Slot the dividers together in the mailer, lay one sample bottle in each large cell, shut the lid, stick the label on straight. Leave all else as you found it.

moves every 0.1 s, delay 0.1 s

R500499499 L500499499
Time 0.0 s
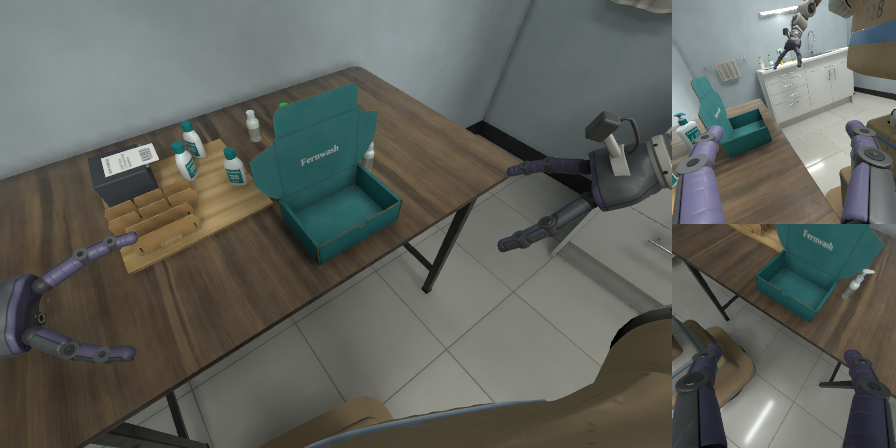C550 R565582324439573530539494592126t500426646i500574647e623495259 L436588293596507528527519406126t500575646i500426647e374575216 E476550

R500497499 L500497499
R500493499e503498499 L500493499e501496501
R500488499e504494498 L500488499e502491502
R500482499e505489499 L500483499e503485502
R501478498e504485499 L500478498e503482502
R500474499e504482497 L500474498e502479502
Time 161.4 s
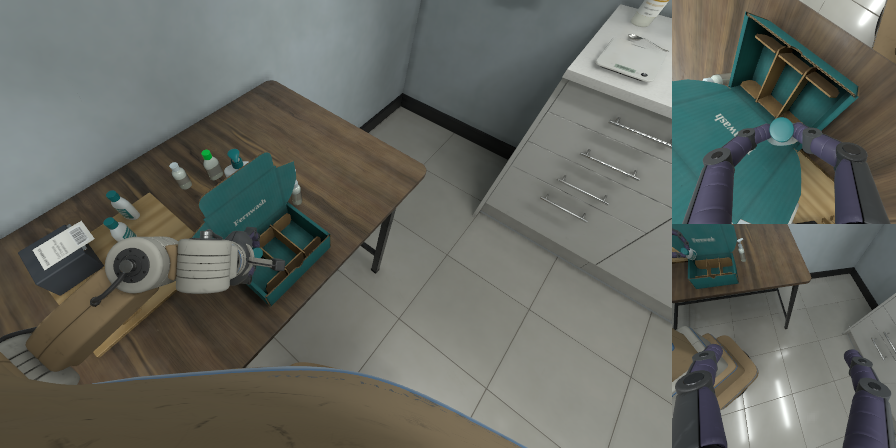C557 R609580274468573560585494552126t500426646i500574647e623504180 L461644324500586551484550415017t500515645i500482646e409604260 E512557

L537506534490516523500
L534504528488516523500
L529503520486515522500
L522504515487514520500
L512507511489511515500
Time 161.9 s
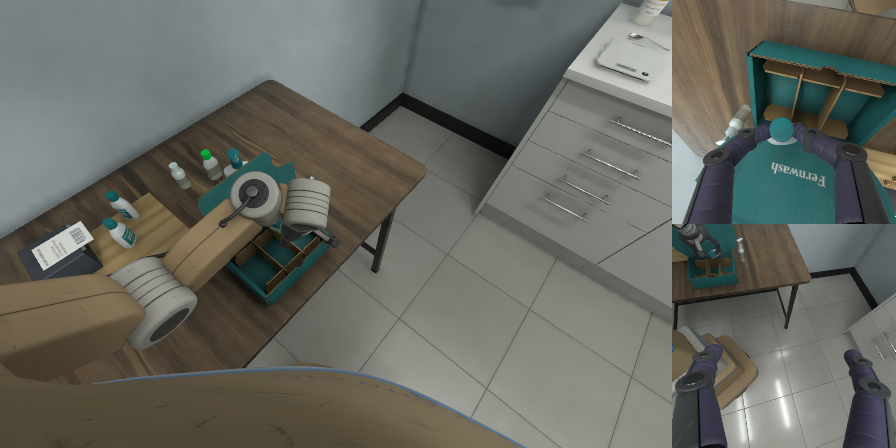C557 R609580273468573560585494552126t500426646i500574647e622504180 L479647340477590538445519419017t500515645i500482646e441599283 E512557

L503509508492508511500
L498507504
hold
hold
hold
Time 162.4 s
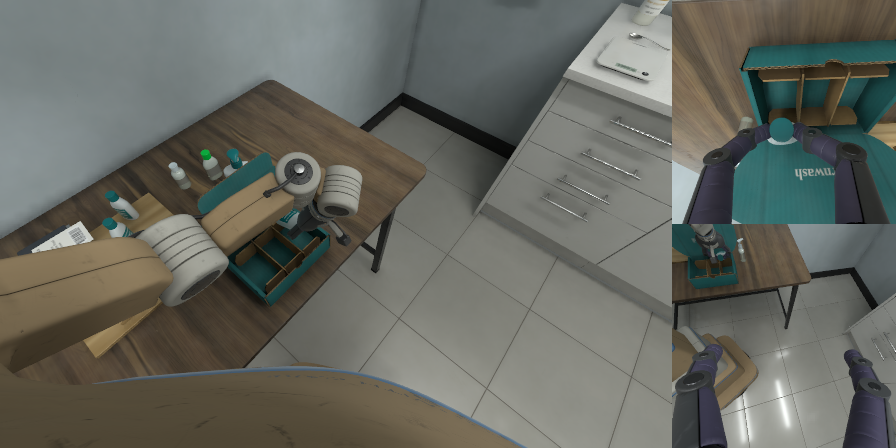C557 R609580273468573560585494552126t500426646i500574647e622504179 L482651344465589530434500425017t500515645i500482646e450590292 E512557

hold
hold
hold
L498499499
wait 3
L497508501
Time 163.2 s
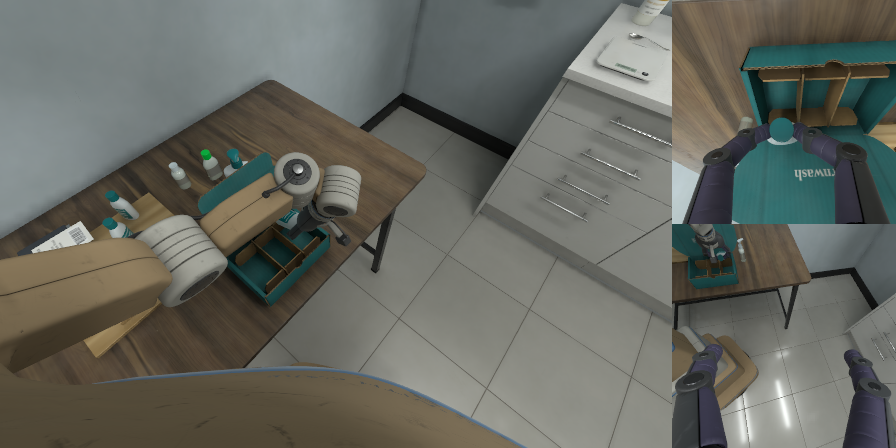C557 R609580273468573560585494552126t500426646i500574647e622504180 L482651344466589531434500425017t500515645i500482646e450591292 E512557

L495519502
L494525503
L495525502
L496523502500501500500
L497520500
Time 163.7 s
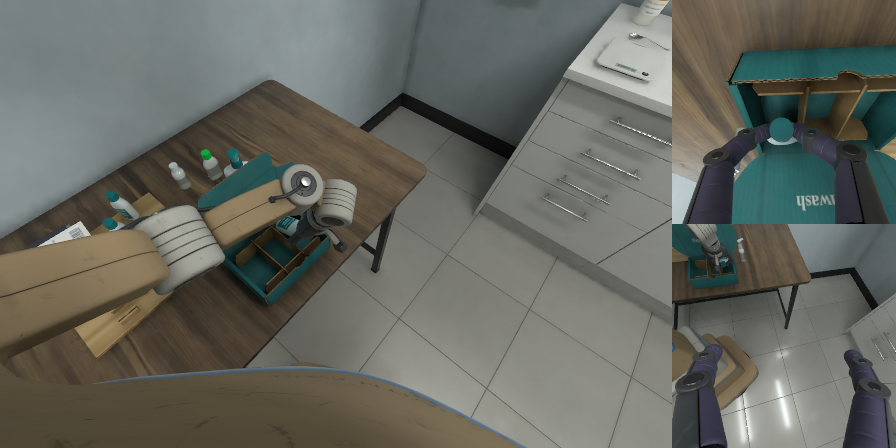C557 R609580273468573560585494552126t500426646i500574647e622504179 L480662346465589530434500425017t500515645i500482646e449588295 E512557

L499514500
L499510499t500479490i500533483
Lt500493497i500512496
Lt500501500i500499500
Lt500503500i500497500
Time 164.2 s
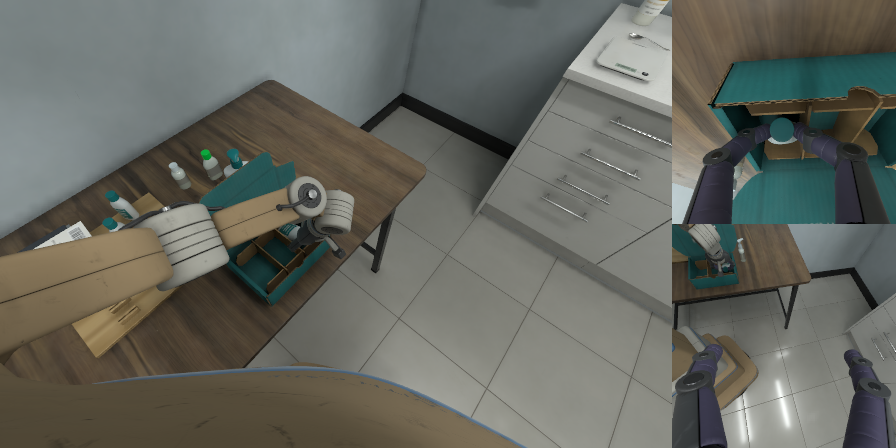C557 R609580273468573560585494552126t500426646i500574647e622504180 L480668346465589531433500425018t500516645i500481646e451587295 E512557

hold
hold
hold
Li500498500
L499498499
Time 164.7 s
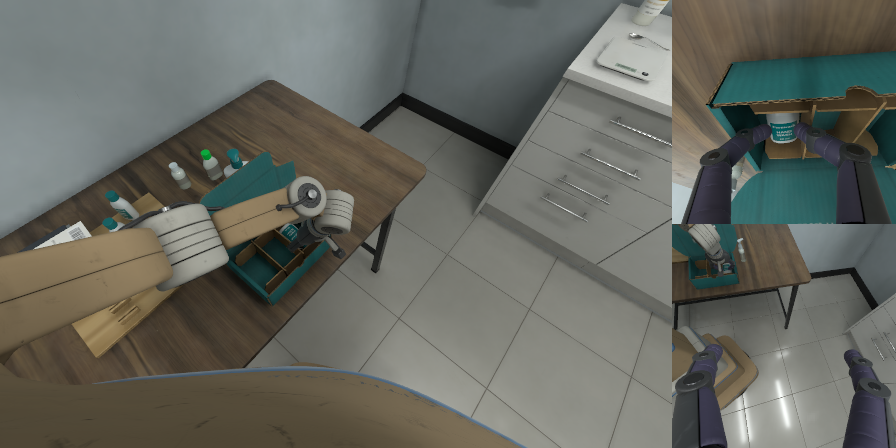C557 R609580273468573560585494552126t500426646i500574647e622504180 L480668346465589531433500425023t500519645i500479646e451587295 E512557

hold
hold
hold
L499487499t500509501i500490501
L498477499500501500500t500510501i500488501
L494475499500504500500i500493501
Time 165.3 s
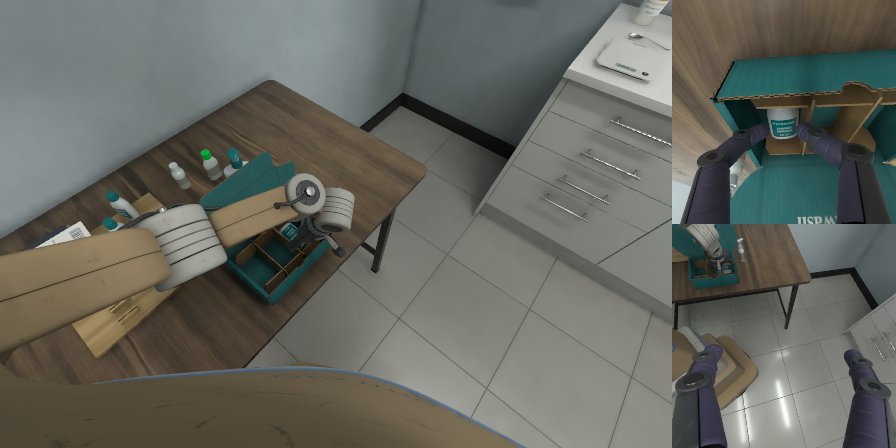C557 R609580273468573560585494552126t500426646i500574647e622504180 L480665346465589531433500425033t500523646i500474646e450588295 E512557

L488480500500509500500t500504500i500499500
L477485500500516500500i500502500
L468487498500522502500e460511494
L463488493501526504500e457510490
L463488489501528506500e456511484
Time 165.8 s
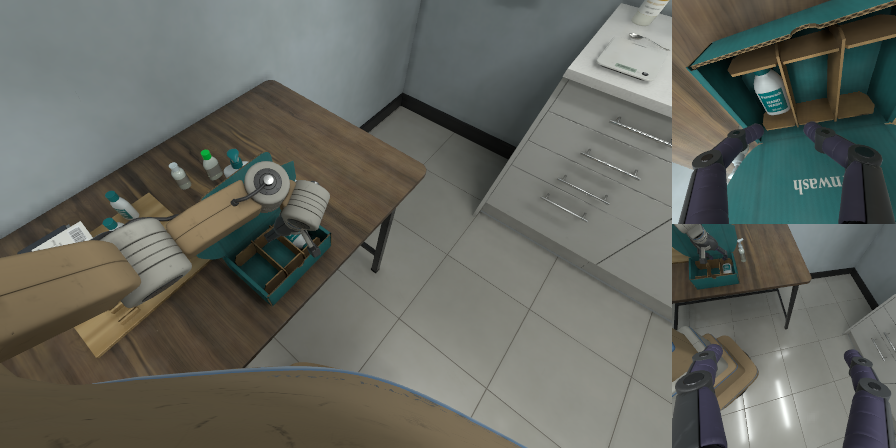C557 R609580273468573560585494552126t500426646i500574647e622504180 L470656346474588539416499445042t500529646i500471647e437593293 E512557

L467488484501528508500e459513476
L470486480501528509500e462513470
L473485476501528510500e465512466
L475485474501527511500e468510464
L478484473500527512500e471507463
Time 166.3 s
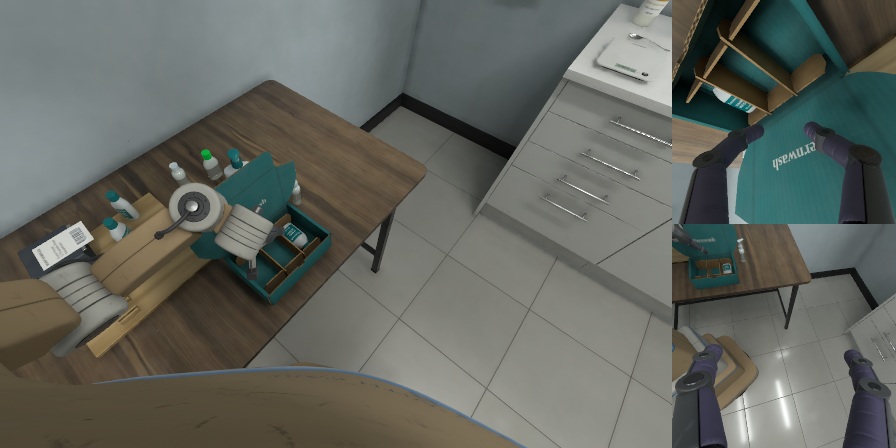C557 R609580273468573560585494552126t500426646i500574647e622504180 L455649337484584552401486492042t500529646i500471647e415599280 E512557

L480484473500526513500e476504463
L481483473500526514500e478502463
L481483473499526515500e482502462
L482484475499525515500e487501464
L482485478500523516500
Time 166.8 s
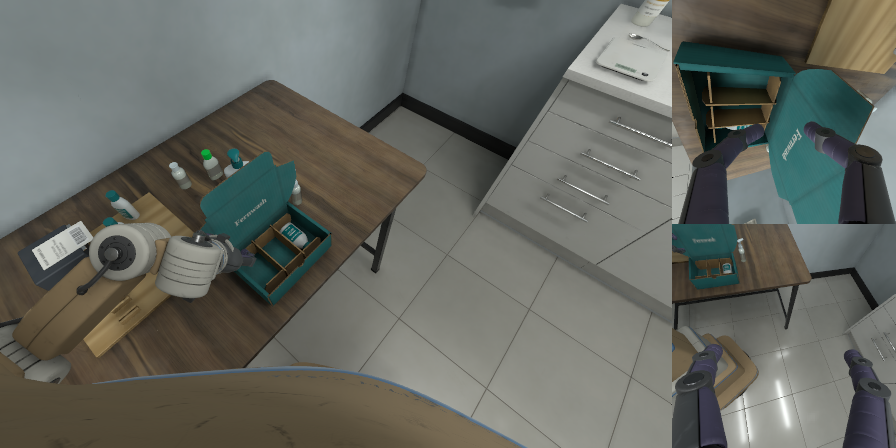C557 R609580274468573560585494552126t500426646i500574647e623504180 L446641324490582557414464537042t500529646i500471647e403602260 E512557

L481485482500523517500
L480486485499523519500
L479487490499521520500
L478489496500520521500
L475491503499519523500
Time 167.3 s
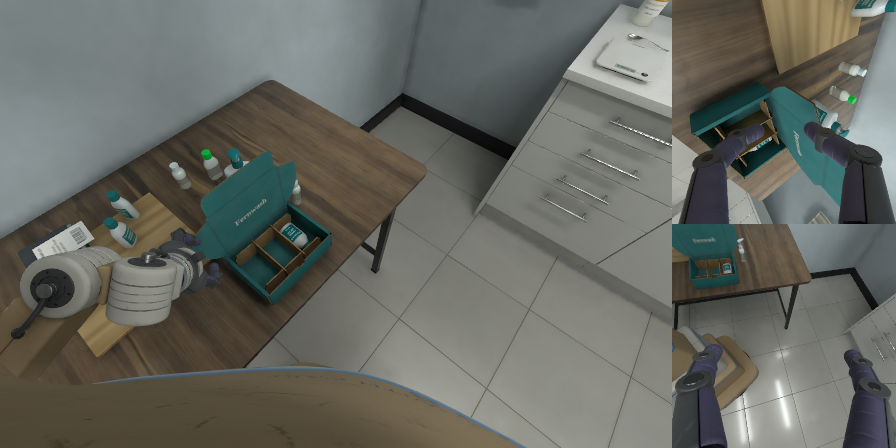C557 R609580274468573560585494552126t500426646i500574647e623504180 L436634317488579560451443565042t500529646i500471647e397600246 E512557

L472492510499517524500
L468494517498514525500
L465496522497512525500
L460498528495510526500
L456498533494507526500
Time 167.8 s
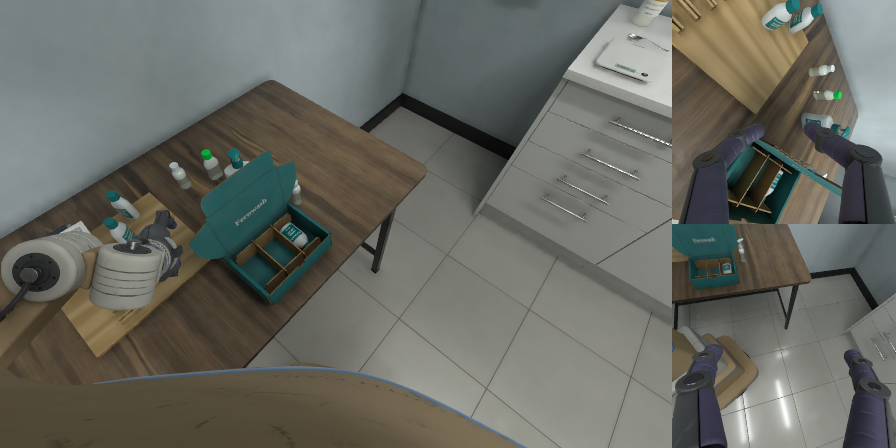C557 R609580274468573560585494552126t500426646i500574647e623504180 L420631325472573563499434575042t500529646i500471647e390596250 E512557

L454499534492504524500
L452500533490501522500
L451502530488499519500
L449504528486497516500
L447508525482496512500
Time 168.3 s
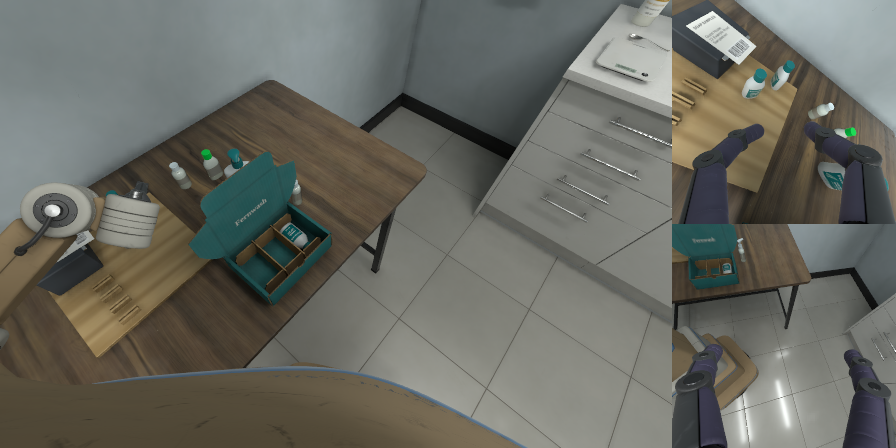C557 R609580274468573560585494552126t500426646i500574647e623504180 L395632342446567552525454585042t500529646i500471647e389592264 E512557

L449513521478496509500
L455520515476496504500
L464526508477496499500
L473528503482497496500
L481524500488498496500
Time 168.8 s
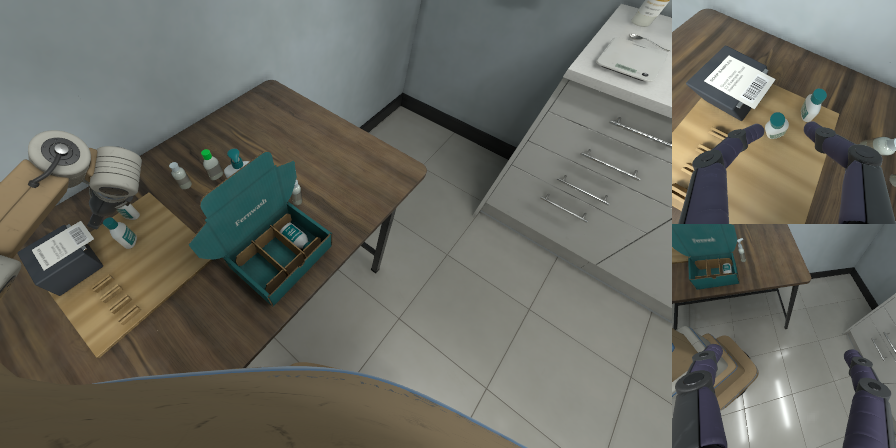C557 R609580273468573560585494552126t500426646i500574647e623504180 L371644350438576517522495598042t500529646i500471647e390582284 E512557

L490514499494499497500
hold
hold
hold
hold
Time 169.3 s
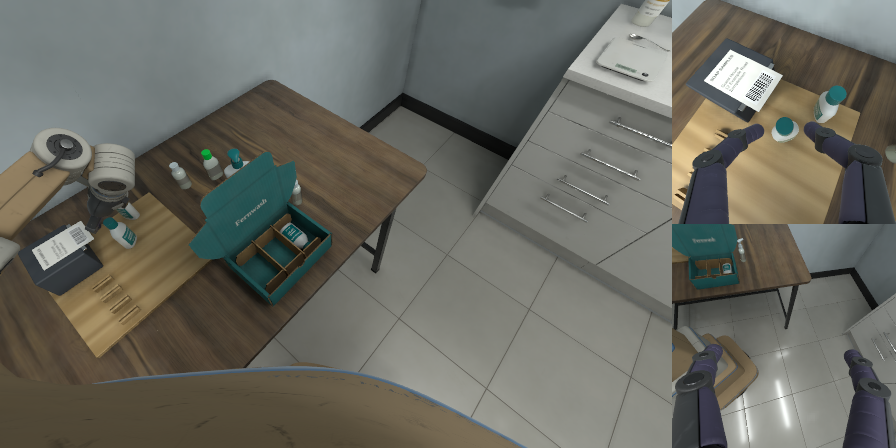C557 R609580273468573560585494552126t500426646i500574647e623504180 L368648350440579513521500598042t500529646i500471647e390580287 E512557

hold
L501499498
hold
L501499499
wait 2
L497510500
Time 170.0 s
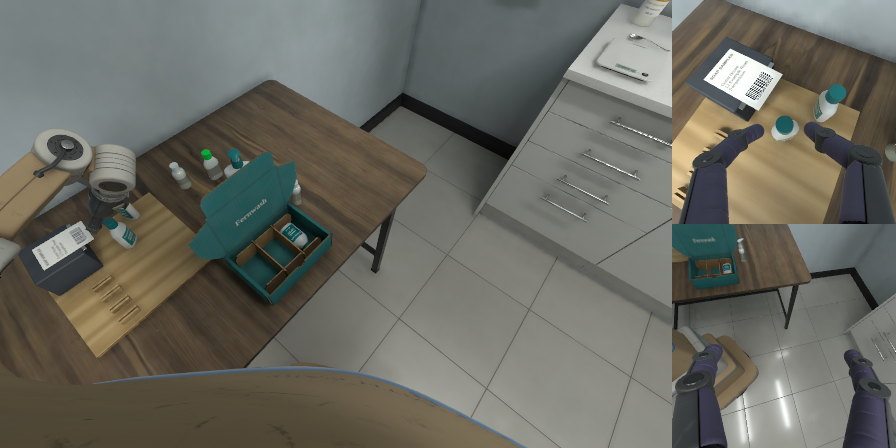C557 R609580273468573560585494552126t500426646i500574647e623504180 L368648350440579513521500598042t500529646i500471647e390581287 E512557

L494520501
L492522501
L493517501
L496509500
L499502499
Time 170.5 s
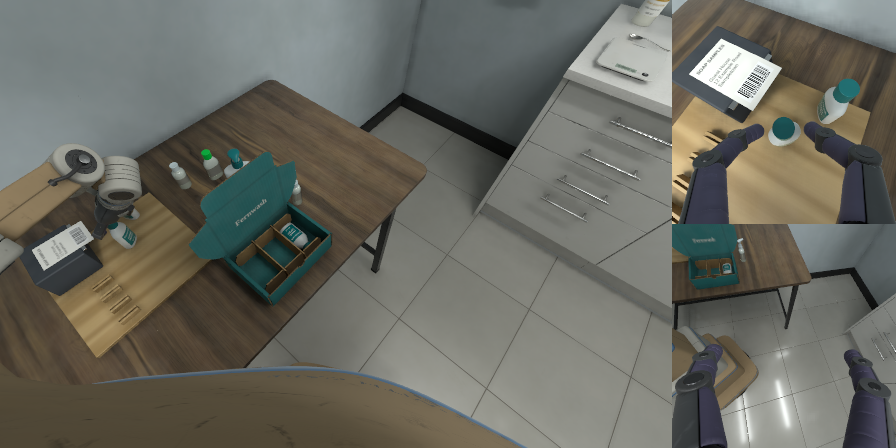C557 R609580273468573560585494552126t500426646i500574647e623504180 L366656350439579512520500598042t500529646i500471647e391580288 E512557

hold
Lt500495500i500505500
hold
L500499499t500495500i500505500
Lt500495500i500505500
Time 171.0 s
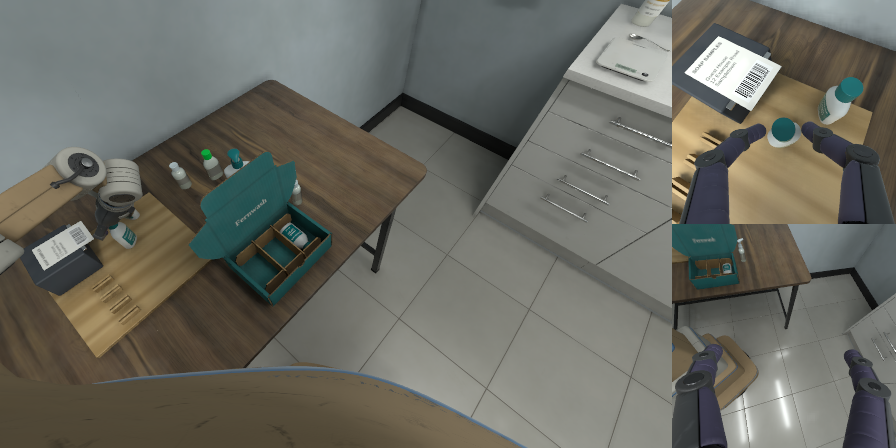C557 R609580273468573560585494552126t500426646i500574647e623504180 L365657350440579513521500598035t500526646i500474647e391580288 E512557

Lt500495500i500505500
Lt500495500i500505500
Lt500495500i500505500
Lt500495500i500505500
Lt500495498i500508497
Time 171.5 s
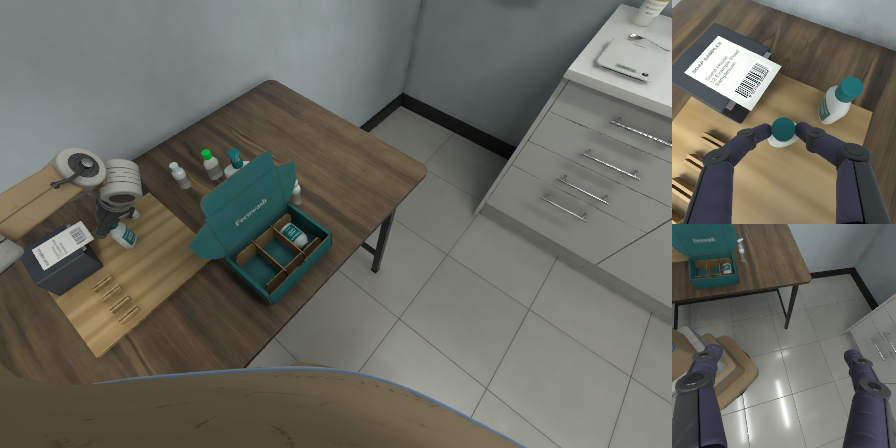C557 R609580273468573560585494552126t500426646i500574647e623504180 L365657350440579513521500598021t500519646i500480647e391580288 E512557

Lt500484493i500525489
Lt500474486i500538477
Lt500472484i500541474
Lt500471484i500541474
Lt500472485
hold
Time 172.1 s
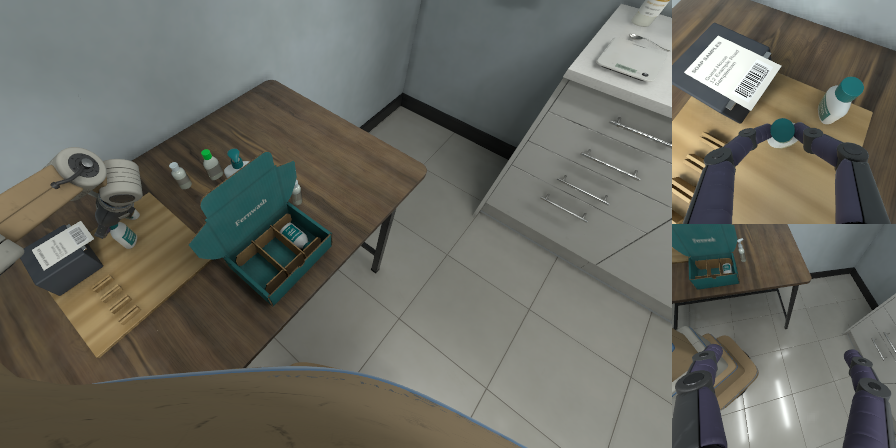C557 R609580273468573560585494552126t500426646i500574647e623504180 L365657350440579513521500598017t500516645i500482646e391580288 E512557

hold
L502488497502500500500
L504478495504500501500
L509477490508500502500e489506480
L516484485512499502500
L528493476516499499500
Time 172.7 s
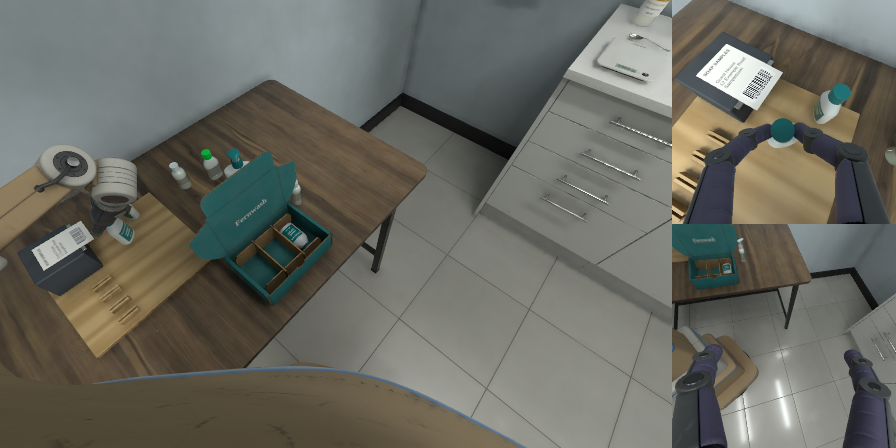C557 R609580273468573560585494552126t500426646i500574647e623504179 L368650348439577519521492597017t500516645i500482646e387580283 E512557

L539501469518499495500
L546506463517498491500
L549508460515497488500
L547508460511495485500
L547507459509493483500
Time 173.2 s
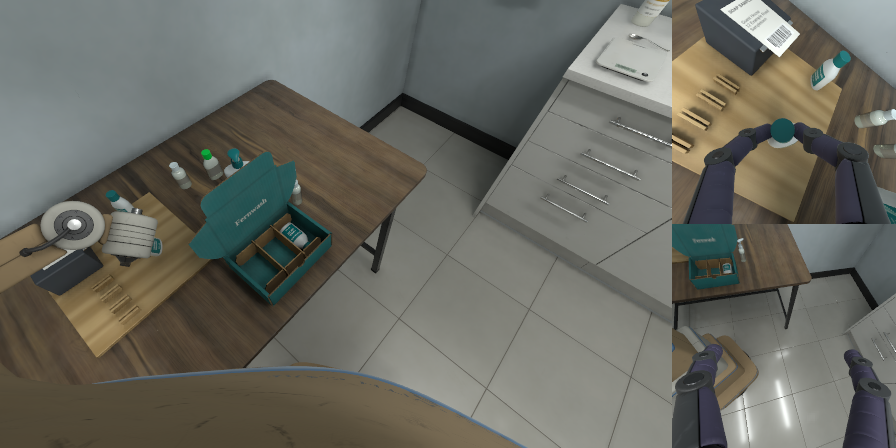C557 R609580274468573560585494552126t500426646i500574647e623504180 L390652332448576539514462592017t500516645i500482646e381584267 E512557

L546505459509491481500
L546502458509488479500
L545498461508485478500e497500483
L544496464507482478500e500502486
L539494471507479479500e503504492
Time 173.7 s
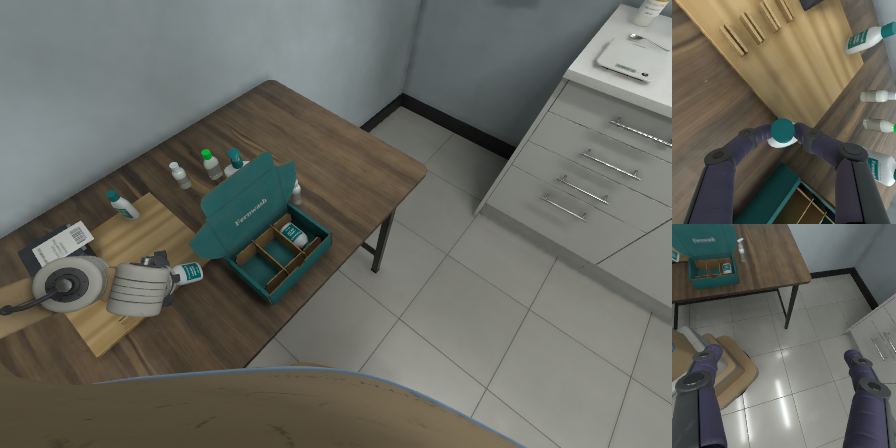C557 R609580274468573560585494552126t500426646i500574647e623504180 L414653312467584543480450584017t500516645i500482646e378584257 E512557

L536492477507478479500e505505495
L532491485506477480500e507508496
L528492490506476482500e509510497
L525493495506475484500e512512499
L524492500506475484500
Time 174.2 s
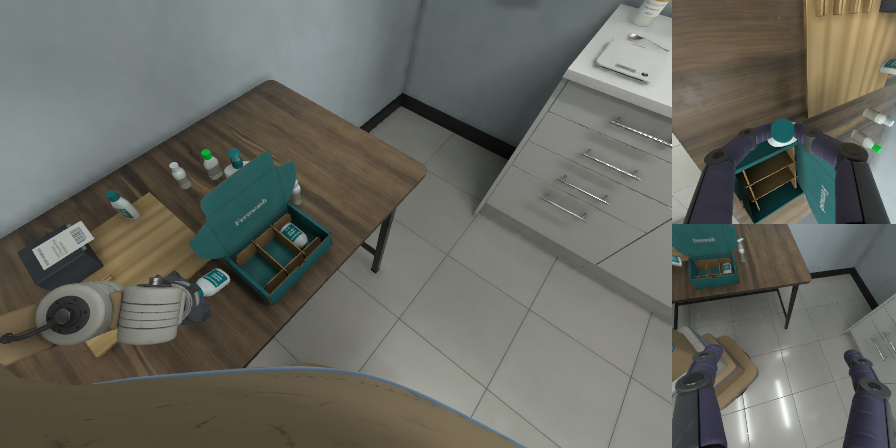C557 R609580274468573560585494552126t500426646i500574647e623504180 L431650302480588542433456560017t500516645i500482646e381588254 E512557

L523493504506474485500
L521494506506473486500
L520496509506473487500
L520497511505473488500
L520497513505473489500
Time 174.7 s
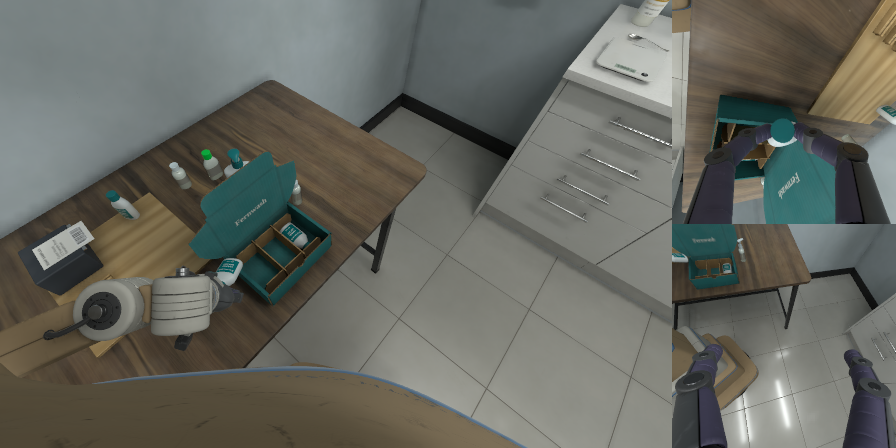C557 R609580274468573560585494552126t500426646i500574647e623504180 L443647306482589543405473516017t500516645i500482646e390595256 E512557

L520498515505472490500
L520499516505472491500
L521499516505471491500
L523499517505470491500
L522499517504471493500
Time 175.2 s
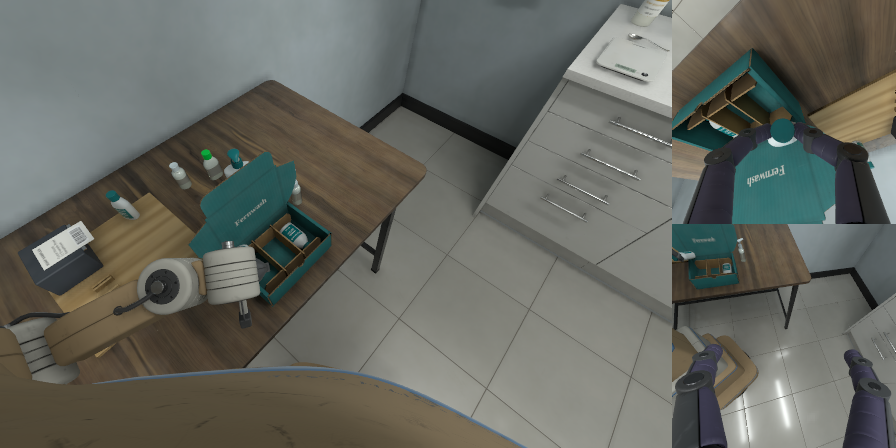C557 R609580274468573560585494552126t500426646i500574647e623504180 L454647313476589539407490465017t500516645i500482646e405602263 E512557

L521501517504472494500
L519502516504474495500
L511506513503480498500
L502509509501487499500
L498507504501493500500
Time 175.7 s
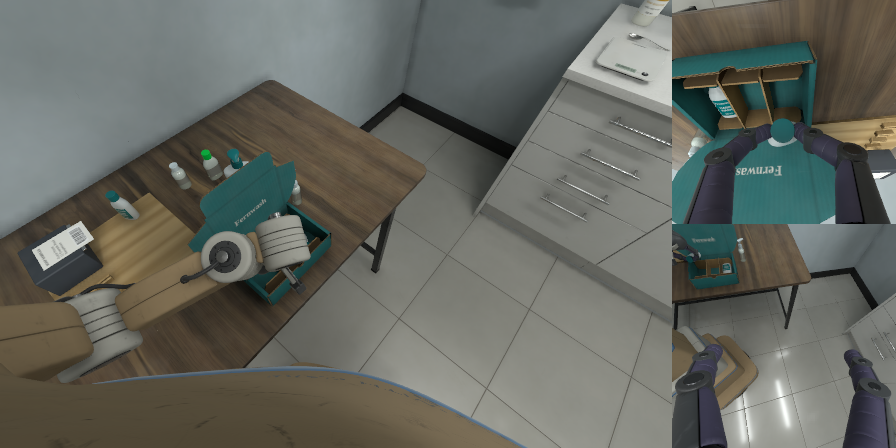C557 R609580274468573560585494552126t500426646i500574647e622504180 L463650321466589532431499428017t500516645i500482646e421604273 E512557

L498502501
hold
hold
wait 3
L498499499
hold
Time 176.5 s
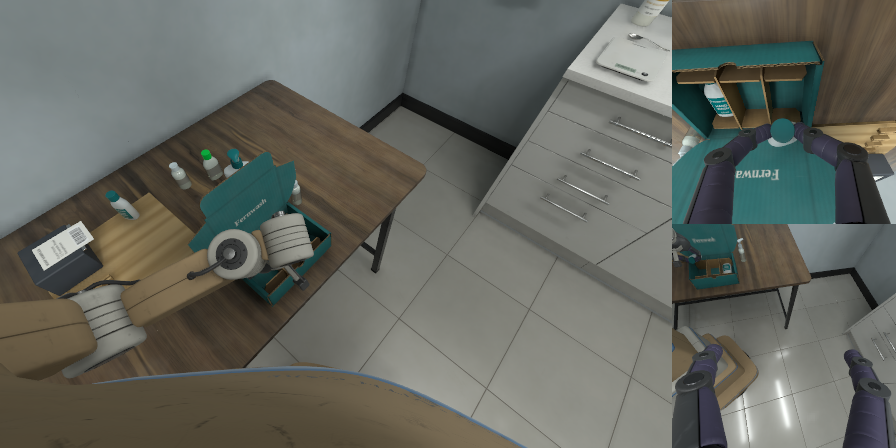C557 R609580274468573560585494552126t500426646i500574647e622504180 L462651322465588531434500425017t500516645i500482646e422603274 E512557

hold
hold
L498509501
L497519503
L496524504500501500500
L496524503
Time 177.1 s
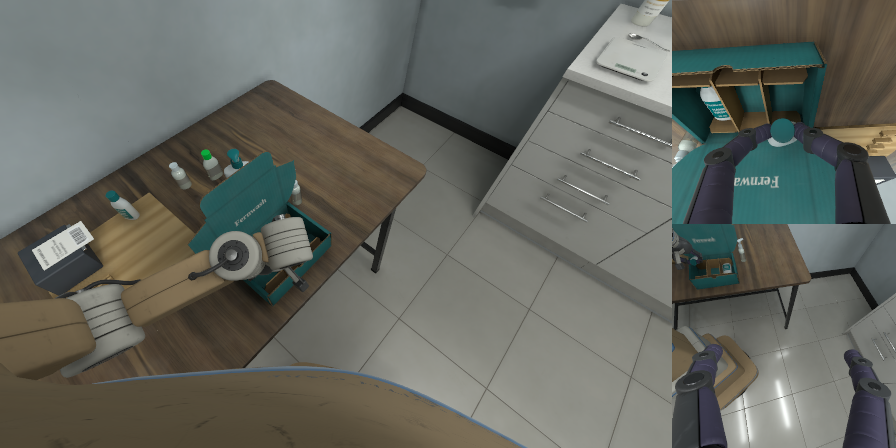C557 R609580274468573560585494552126t500426646i500574647e622504180 L462655323465588531434500425017t500516645i500482646e422603274 E512557

L497523501
L498520500500500499500
L498515500
L498509500t500479490i500533483
L499504499t500493497i500512496
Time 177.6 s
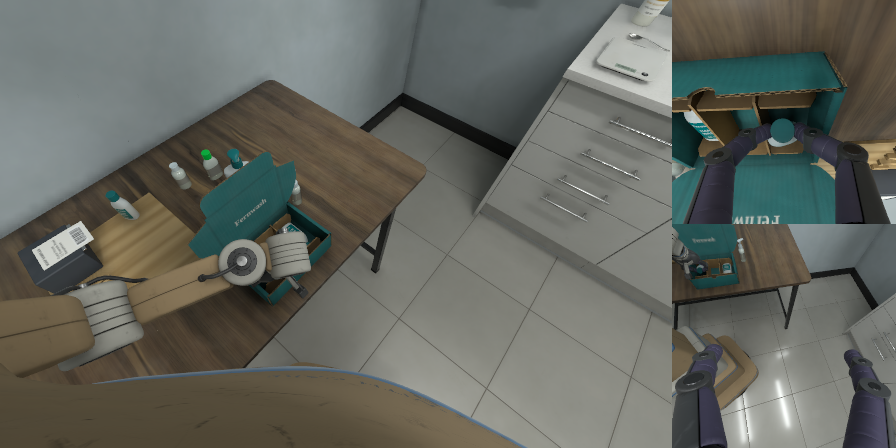C557 R609580274468573560585494552126t500426646i500574647e622504180 L461667324465589531433500426017t500516645i500482646e422603276 E512557

Lt500501500i500499500
Lt500503500i500497500
L499498499i500497500
hold
Lt500501500
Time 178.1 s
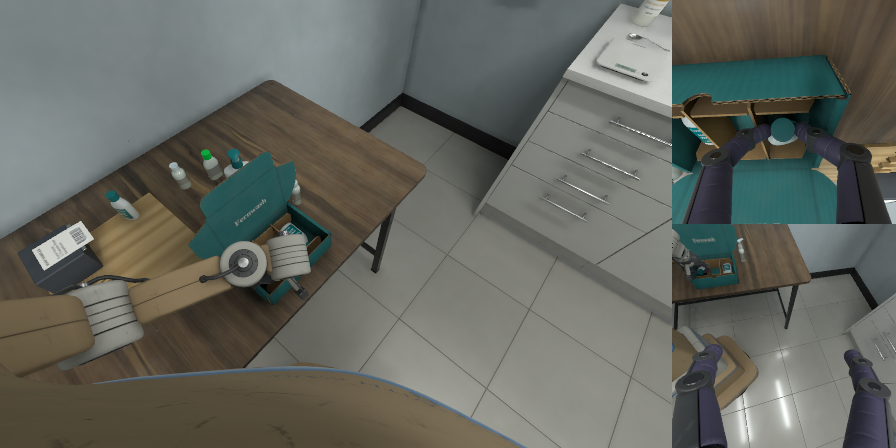C557 R609580274468573560585494552126t500426646i500574647e622504180 L461668324466589531433500426023t500519645i500479646e422602276 E512557

Lt500502500i500499500
Lt500503501
hold
Li500499500
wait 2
L499487499500500499500t500507500i500493500
